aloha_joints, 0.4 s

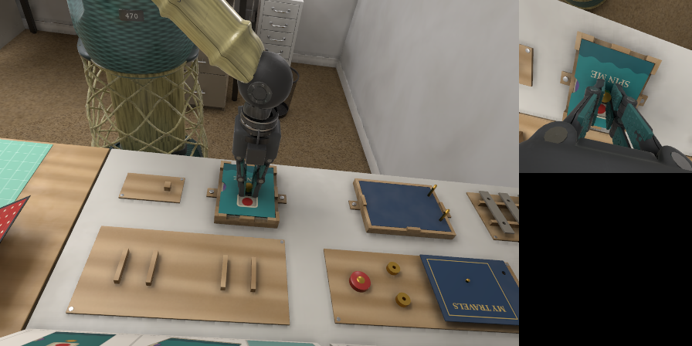R joints 123 -8 46 87 -44 -52 78, 702 227 44, 0 0 -100, 21 98 0, 13. Torso joints 540. Camera 1161 79 540, -68 25 -69, 22 97 13
[2.150, -0.141, 0.805, 1.524, -0.770, -0.912, 1.354, 0.12, 0.540]

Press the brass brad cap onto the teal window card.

[2.149, -0.142, 0.804, 1.524, -0.771, -0.910, 1.354, 0.31, 0.540]
